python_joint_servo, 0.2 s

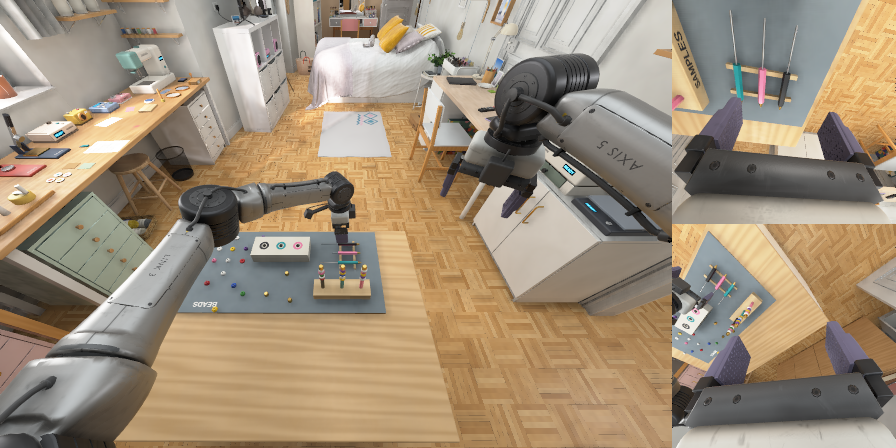R joints 112 5 -98 54 -69 98 -131, 624 -13 431, 0 0 -100, 0 -100 0, 94. L joints 83 35 -99 63 94 -72 -31, 662 288 120, 4 -8 -100, 85 52 0, 94. Torso joints 376. Base. Camera 227 41 703, 56 35 -75, 53 -85 0
right.servo_j([1.947, 0.087, -1.708, 0.942, -1.207, 1.709, -2.286])
right.gripper.move(0.094)
left.servo_j([1.448, 0.613, -1.720, 1.103, 1.632, -1.253, -0.542])
left.gripper.move(0.094)
torso.move(0.376)
base.move(0.000, 0.000, 0.000)

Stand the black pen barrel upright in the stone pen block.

left.gripper.move(0.076)
